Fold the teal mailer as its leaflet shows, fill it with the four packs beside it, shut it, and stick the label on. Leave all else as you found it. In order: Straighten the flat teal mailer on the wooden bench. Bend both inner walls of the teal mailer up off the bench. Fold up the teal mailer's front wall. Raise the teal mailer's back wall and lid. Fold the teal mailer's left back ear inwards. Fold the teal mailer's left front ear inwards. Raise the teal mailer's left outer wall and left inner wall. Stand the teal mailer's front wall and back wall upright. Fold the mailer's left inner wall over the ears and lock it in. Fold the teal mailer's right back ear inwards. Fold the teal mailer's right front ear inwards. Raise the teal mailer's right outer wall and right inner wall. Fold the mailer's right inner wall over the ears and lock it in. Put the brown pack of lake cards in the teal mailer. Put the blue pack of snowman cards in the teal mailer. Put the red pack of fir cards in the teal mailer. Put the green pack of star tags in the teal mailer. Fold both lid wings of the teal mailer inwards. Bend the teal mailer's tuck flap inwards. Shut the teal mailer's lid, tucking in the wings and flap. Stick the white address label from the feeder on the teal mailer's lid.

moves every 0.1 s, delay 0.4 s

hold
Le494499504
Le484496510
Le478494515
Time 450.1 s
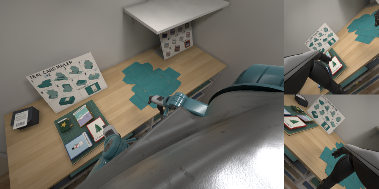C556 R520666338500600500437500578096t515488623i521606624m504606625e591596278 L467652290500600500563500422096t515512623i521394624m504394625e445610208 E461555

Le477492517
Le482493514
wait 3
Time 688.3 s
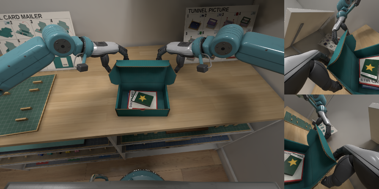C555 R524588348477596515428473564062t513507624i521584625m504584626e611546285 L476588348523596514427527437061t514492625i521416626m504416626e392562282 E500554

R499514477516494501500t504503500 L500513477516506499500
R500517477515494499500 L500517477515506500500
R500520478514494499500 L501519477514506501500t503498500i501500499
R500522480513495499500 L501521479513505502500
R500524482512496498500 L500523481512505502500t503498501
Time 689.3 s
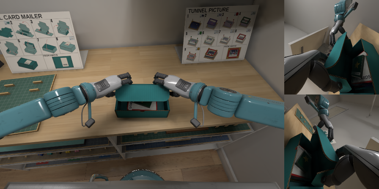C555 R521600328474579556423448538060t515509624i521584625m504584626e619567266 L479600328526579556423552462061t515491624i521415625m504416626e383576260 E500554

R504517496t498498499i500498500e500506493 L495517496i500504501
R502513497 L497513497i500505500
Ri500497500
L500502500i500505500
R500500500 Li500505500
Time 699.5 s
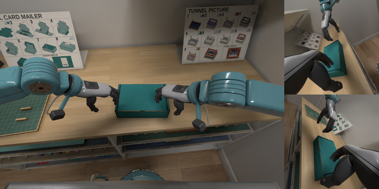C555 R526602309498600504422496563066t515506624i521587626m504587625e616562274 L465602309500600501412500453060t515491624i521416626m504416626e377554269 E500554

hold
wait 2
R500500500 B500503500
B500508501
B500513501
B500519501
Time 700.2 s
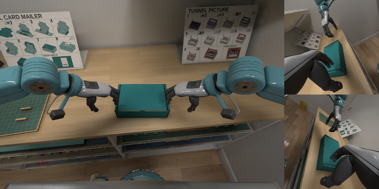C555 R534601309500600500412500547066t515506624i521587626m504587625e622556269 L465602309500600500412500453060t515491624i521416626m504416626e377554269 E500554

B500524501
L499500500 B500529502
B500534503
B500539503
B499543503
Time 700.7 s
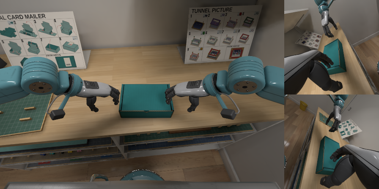C555 R534601309500600500412500547066t515506624i521587626m504587625e620556269 L465602309500600501412500453060t515491624i521416626m504416626e376554269 E500554

B499547503
B500551503
B500555504
B500558504
B500561504
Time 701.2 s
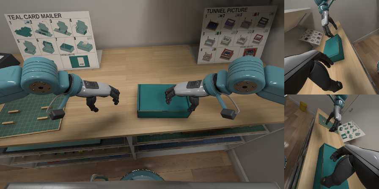C555 R534601309500600500412500547066t515506624i521587626m504587625e622556269 L465602309500600500412500453060t515491624i521416626m504416626e377554269 E500554

B500564504
B499567505
B499569505
B499570505
B500571505
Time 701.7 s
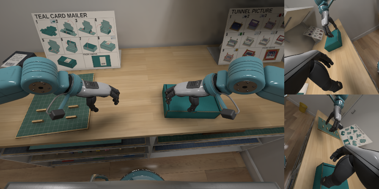C555 R534601309500600500412500547066t515506624i521587626m504587625e618556269 L465602309500600501412500453060t515491624i521416626m504416626e374554269 E500554

B500572505
B500573504
B499573504
B499572505
B500571505
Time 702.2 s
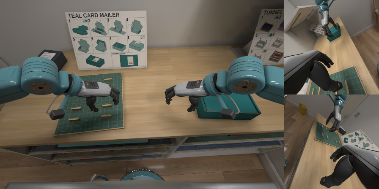C555 R534601309500600500412500547066t515506624i521587626m504587625e622556269 L465602309500600501412500453060t515491624i521416626m504416626e377554269 E500554

B500570505
B499569505
B499567505
B500565504
B500562504
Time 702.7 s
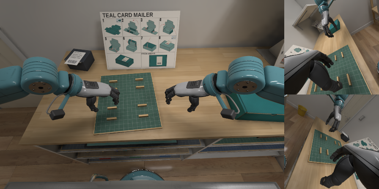C555 R534601309500600500412500547066t515506624i521587626m504587625e622556269 L465602309500600501412500453060t515491624i521416626m504416626e377554269 E500554

B500558504
B500555504
B499552504
B499548503
B500543503
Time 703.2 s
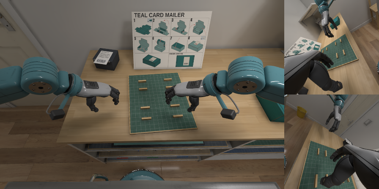C555 R535601309500600500412500547066t515506624i521587626m504587625e622556269 L465602309500600500412500453060t515491624i521416626m504416626e378554269 E500554

B500539503
B500534502
B500529502
B500524502
B500520501
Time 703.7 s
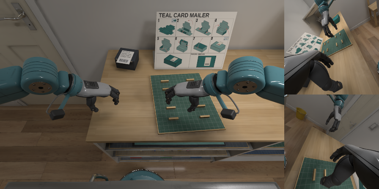C555 R535601309500600500412500547066t515506624i521587626m504587625e620556269 L465602309500600501412500453060t515491624i521416626m504416626e376554269 E500554

B500514501
B500508501
hold
hold
hold
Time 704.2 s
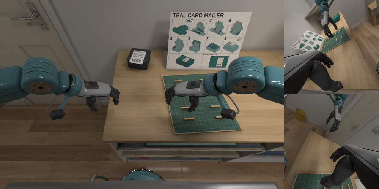C555 R535601309500600500412500547066t515506624i521587626m504587625e621556269 L465602309500600501412500453060t515491624i521416626m504416626e377554269 E500554

hold
hold
L508498522507492494500t500494500i500505500m500506500
L515496545515484489500t500489500i500511500m500512500
L518495554518481486500t500488500i500512500m500512500
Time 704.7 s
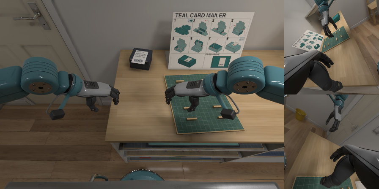C555 R534601309500600500412500547066t515506624i521587626m504587625e622556269 L465602309500600500412500453060t515491624i521416626m504416626e377554269 E500554

L519495555518481486500t500489500i500511500m500506500
L520495554519480486500t500497500i500506500m500505500
L520495555519480486500t500497500
L520496555519480486500i500502499m500502499
L520496555519480486500t500494499i500505499m500503499
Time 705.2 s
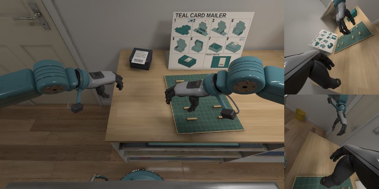C555 R534601309500600500412500547066t515506624i521587626m504587625e622556269 L471600328513597521426524437039t515481624i521426626m504427626e380560271 E500554

L521496555520480485500t500499500i500501500m500501500e556548501
L521497555519480486500i500499500e565544500
L520502552516483488500e568534500
L518508548512487491500i500498500
L516514543507493496500
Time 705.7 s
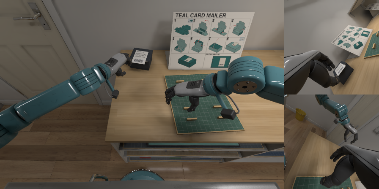C555 R534601309500600500412500547066t515506624i521587626m504587625e622556269 L481597355521582554457557430030t515476624i521432625m504430625e398581275 E500554

L514517537503497499500
L509512523
hold
L500500501500500500500
L500500500
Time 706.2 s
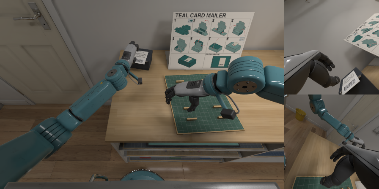C555 R534601309500600500412500547066t515506624i521587626m504587625e622556269 L491599385517562577486579440030t515476624i521431625m504431626e430595277 E500554

hold
hold
hold
L501500500
hold
hold
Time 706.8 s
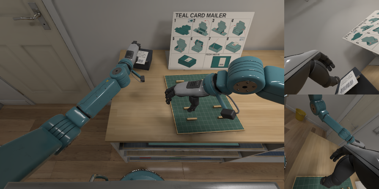C555 R534601309500600500412500547066t515506624i521587626m504587625e622556269 L493601388517562577486579440030t515476624i521431625m504431626e437594279 E500554

hold
L500510495
L499521490500501500500
L498526488e500511487
L498524490500501500500
L500518498500501500500
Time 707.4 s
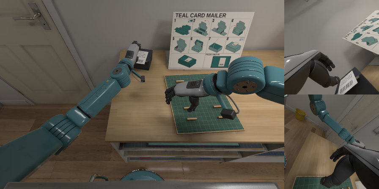C555 R534601309500600500412500547066t515506624i521587626m504587625e622556269 L493601388517561577486579440030t515476624i521431625m504431626e437594279 E500554

L502511506
L503505511
L504502513
L503501509
hold
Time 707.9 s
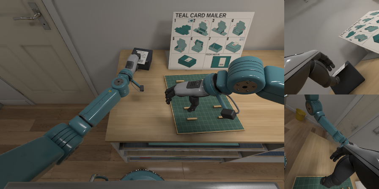C555 R534601309500600500412500547066t515506624i521587626m504587625e622556269 L493612384518562577486579440030t515476624i521431625m504431626e439598274 E500554

hold
hold
Lt501488500i501507500m499507501
Lt501487500i500514496m500513495
Lt501486499i500514496m500514494
Lt501489499i499514495m501513494
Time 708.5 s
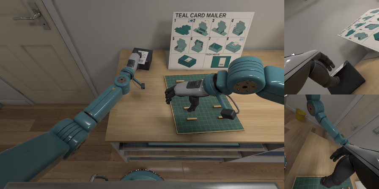C555 R534601309500600500412500547066t515506624i521587626m504587625e622556269 L494614389519562577485579440030t515476624i521431625m504431626e443596277 E500554

Li499513494m501512493
Li499513493m501512492
Lt501492498i499512493m501512492
Lt501487495i499512492m500511491
Lt501484494i499512492
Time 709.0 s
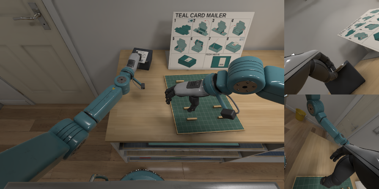C555 R534601309500600500412500547066t515506624i521587626m504587625e622556269 L494614389518562577485579440000t516461624i521447621m504446620e443596277 E500554

Lt502481493i499511493
Lt502477491i500510494m501509494
Lt503475489m501508495
L499502499
L499497498
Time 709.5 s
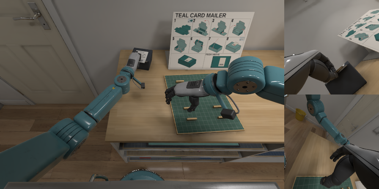C555 R534601309500600500412500547066t515506624i521587626m504587625e622556269 L494613389519561577485579441000t516463625i520453617m504451616e443596277 E500554

L499490496t500492497
L498483493500500500500t501488496
L498480491t501484495m501506496
L497478486t501481494m501505496
L495476480m501506495
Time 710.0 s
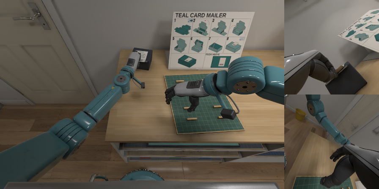C555 R534601309500600500412500547066t515506624i521587626m504587625e622556269 L494612389519561577485579441000t516461624i519452617m504451616e443596276 E500554

L491479471500502500500t501478492
L488484464500505500500e461503486
L485489458500507500500e455502481
L482493455500508500500e453500477
L481495453500509500500e454497473
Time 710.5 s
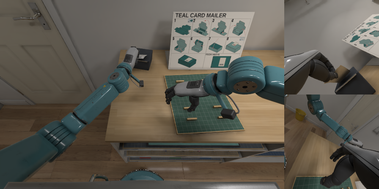C555 R534601309500600500412500547066t515506624i521587626m504587625e622556269 L492600381519561577485579441000t516463625i519454617m505454614e433597275 E500554

L481495452500509499500e455494471
L481495452500509499500
L481495453500509500500
L480494453500509500500
L481495453500509500500
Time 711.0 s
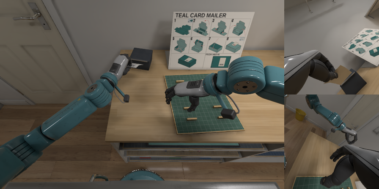C555 R534601309500600500412500547066t515506624i521587626m504587625e622556269 L484596357529561573477579443000t516463625i519454617m505454614e411597264 E500554

L481495453500509500500
L482495456500509500500e468475465
L488497473500506499500e480482478
L496499491e493493492
Le500500499
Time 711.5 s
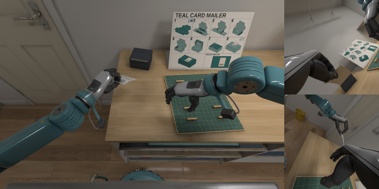C555 R534601309500600500412500547066t515506624i521587626m504587625e622556269 L475593331540562568468579447000t516463625i519454617m505454614e389591247 E500554

hold
hold
B500497500
B500492500
B499487499
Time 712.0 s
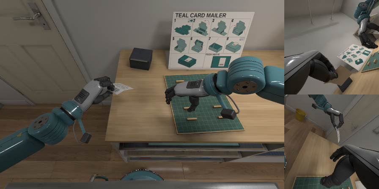C555 R534601309500600500412500547066t515506624i521587626m504587625e622556269 L471592321545562564465579449000t516463625i519454617m505454614e381584237 E500554

B499482499
B499477499
L500500500 B499472498
B499467498
B499463498
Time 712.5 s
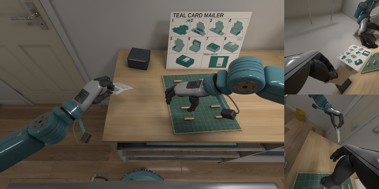C555 R534601309500600500412500547066t515506624i521587626m504587625e621556269 L471592322545561565465579449000t516463625i519454617m505454614e380584237 E500554

B498459498
B498454497
B498450497
B498446497
B498443497
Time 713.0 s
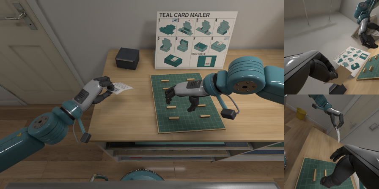C555 R534601309500600500412500547066t515506624i521587626m504587625e620556269 L471592322545561565465579449000t516463625i519454617m505454614e379584237 E500554

B498440497
B497437497
B497435496
B497433496
B497431496
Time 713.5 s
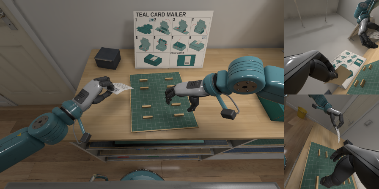C555 R535601309500600500412500547066t515506624i521587626m504587625e622556269 L471592322545561565465579449000t516463625i519454617m505454614e381584237 E500554

B497429496
B497428496
B497428496
B497427496
B497427496
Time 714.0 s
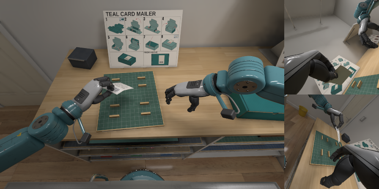C555 R535601309500600500412500547066t515506624i521587626m504587625e622556269 L471592322545561565465579449000t516463625i519454617m505454614e381584237 E500554

B497428496
B498429496
B498430496
B497431496
B497433496
